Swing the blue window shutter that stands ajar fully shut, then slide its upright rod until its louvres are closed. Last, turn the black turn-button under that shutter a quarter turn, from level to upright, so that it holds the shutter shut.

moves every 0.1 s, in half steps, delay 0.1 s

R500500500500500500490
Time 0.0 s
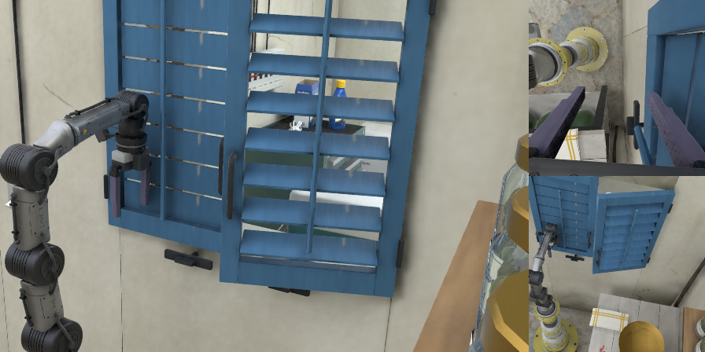C518 R431637584497600505554497584080e399592519

R500494482499496494500
R500486453497490487482
R514478429495484481500
R536472416495482478487
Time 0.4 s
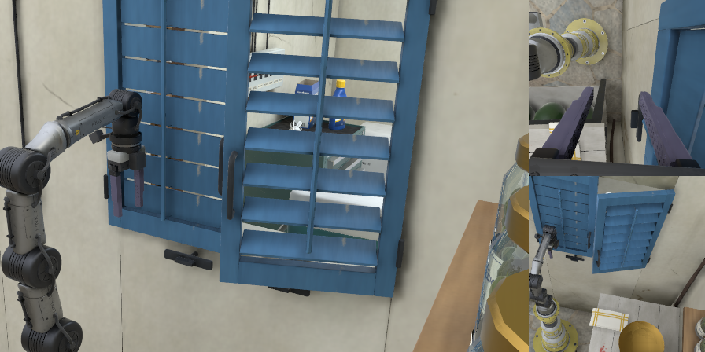C518 R431635578503600504549495587058e397593515

R554466412492482478500
R564464416489482478488
R570464421489482478500
R575462424489482478500
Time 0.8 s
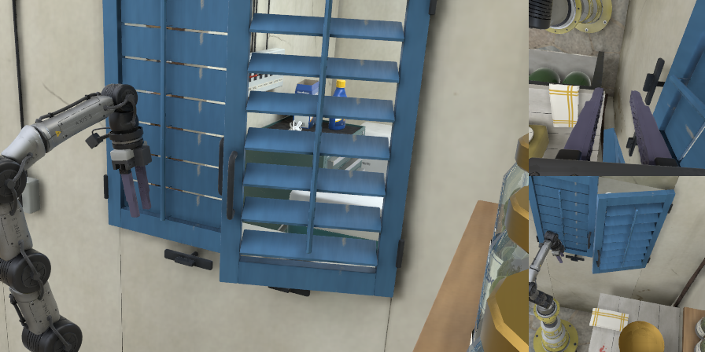C518 R443628559519598500536493593034e389595508

R575460427489480478500
R577458429488480477500
R578458430489480475500
R583458434489480475500
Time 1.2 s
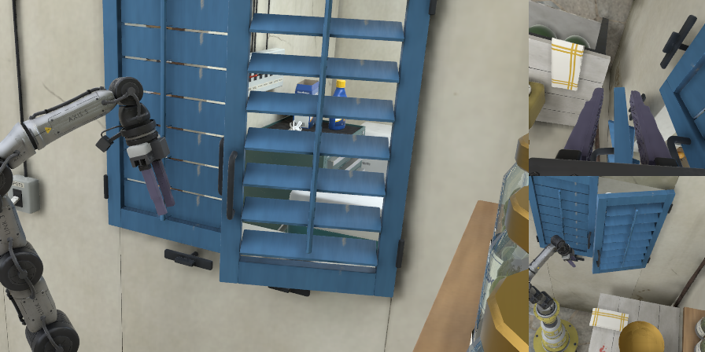C518 R460619544535594497521495598034e383595513

R588460440491480477500
R596462449492480475500
R593466463493482476500
R583474478495484481500
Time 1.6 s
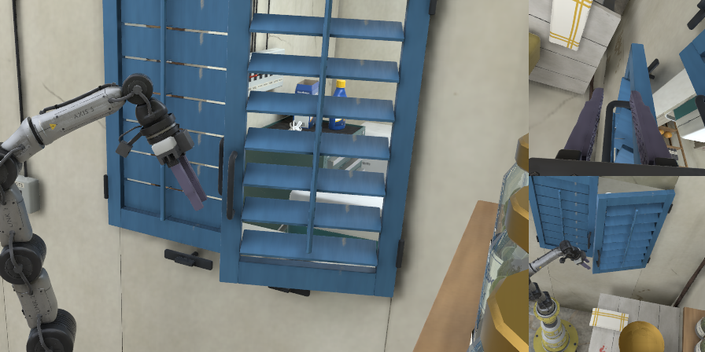C518 R479611532551586499505499600034e384594522

R566482489499488486500
R548488495498492490500
R528492500499496494500
hold
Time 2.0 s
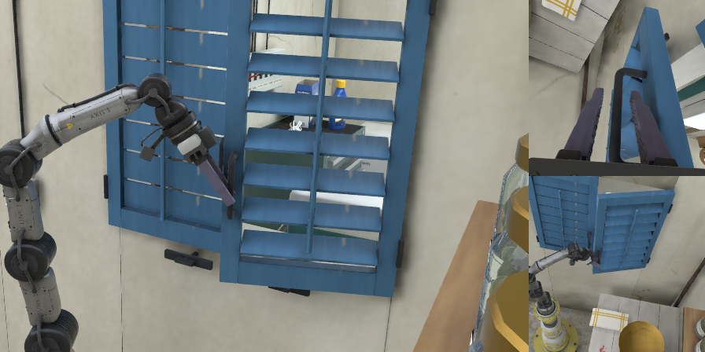C518 R492607530558581502497500600034e392593525

hold
R500500500498500499466
hold
R500500500500500500500
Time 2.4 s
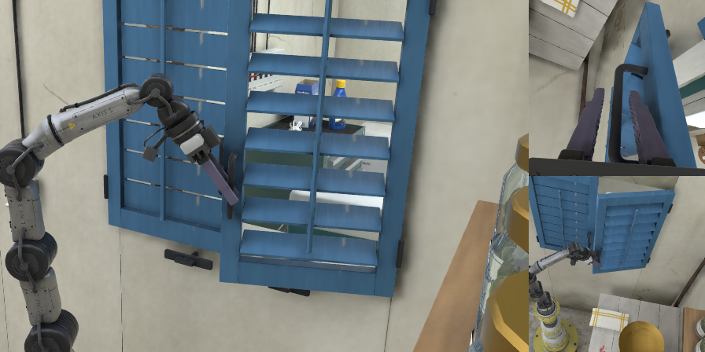C518 R492607530559581502496500600031e392593525

hold
hold
R500500513502492501500
R500500534502482501500
R502500551502472501500
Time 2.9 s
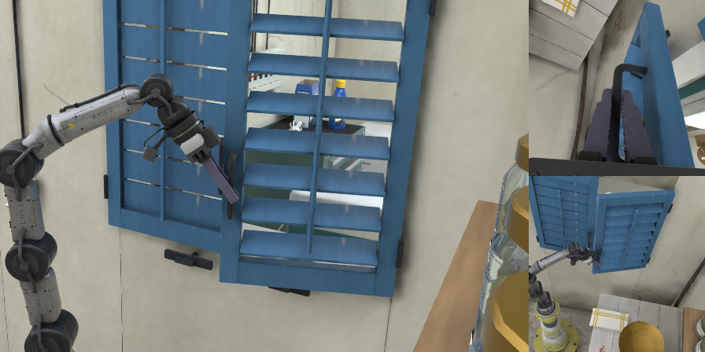C518 R492607530559581502496501600012e393593525

R504500558502468501500
R506500559502466501500
R506500559502466501500
R507500558502466501500
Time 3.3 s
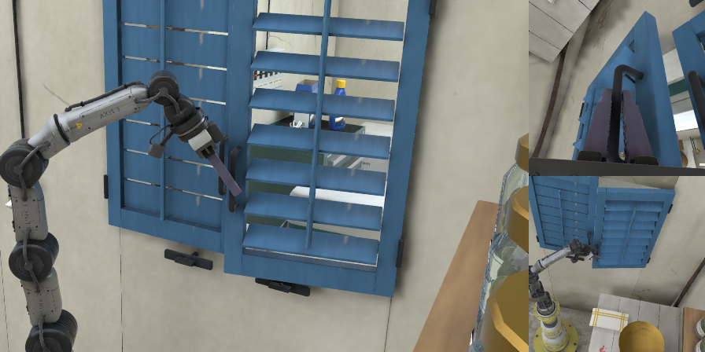C518 R493607542555582515473501596012e396592524

R510500557502466501500
R511500553502468501500
R511500550502468501500
R510500542500474500500
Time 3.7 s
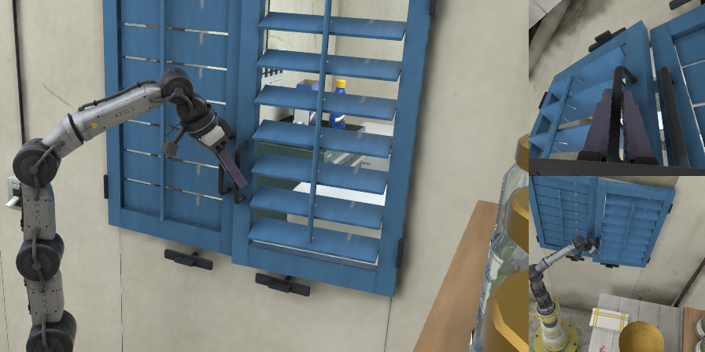C518 R495607554549583527450501587012e402592525

R509500530500482500500
R504500517502490501500
R502500507
R502500504500498500500
